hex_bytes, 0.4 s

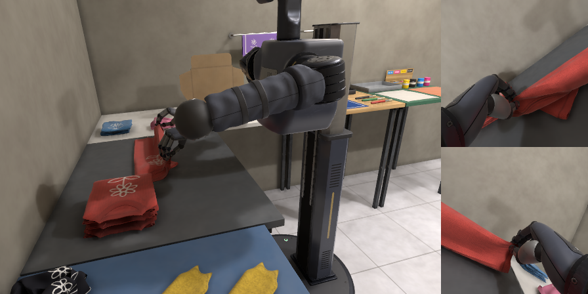R -302 385 1248, -81 54 -22, -53 -84 -14, 0, tips 19 49 121, 20 62 127, 4 51 123, -13 50 122, -28 52 109. L -200 383 887, -45 88 -12, 85 47 23, 0, tips 15 -44 122, 17 -59 125, 3 -57 125, -13 -52 121, -28 -54 109. Base. Camera 457, -2 38 93, 100 5 0

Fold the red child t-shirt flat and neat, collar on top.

8037837F381D802804FFF8008008008008008008008008008008008008008008007FC87982E800800800FFF800800800800800800800800800800800800800800800800800800
